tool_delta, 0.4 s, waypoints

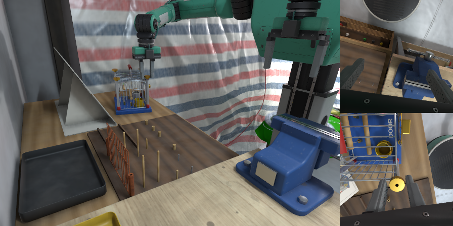R -95 218 935, 0 100 0, 91 0 41, 32. L 312 104 568, 0 100 0, 59 0 -81, 110. Base. Camera 387, 1 39 92, 100 -2 0

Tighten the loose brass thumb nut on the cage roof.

R499500500500500389500 L500500500 B500500500
